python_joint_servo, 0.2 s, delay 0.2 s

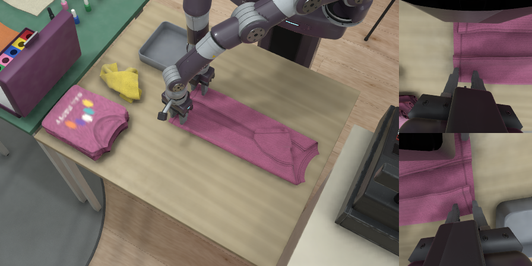R joints -8 40 58 86 -4 -4 12, 330 -152 23, 0 1 -100, 0 -100 -1, 32. L joints -40 86 15 31 0 48 -149, 467 -154 22, -1 0 -100, 15 99 0, 32. Torso joints 831. Base. Camera 1085 298 1300, -41 -25 -88, -51 86 0
right.servo_j([-0.135, 0.700, 1.013, 1.495, -0.070, -0.066, 0.202])
right.gripper.move(0.032)
left.servo_j([-0.700, 1.495, 0.270, 0.540, 0.001, 0.841, -2.597])
left.gripper.move(0.032)
torso.move(0.831)
base.move(0.000, 0.000, 0.000)

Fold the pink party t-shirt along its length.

right.servo_j([-0.134, 0.720, 1.012, 1.477, -0.069, -0.067, 0.200])
left.servo_j([-0.700, 1.516, 0.262, 0.528, 0.001, 0.841, -2.598])
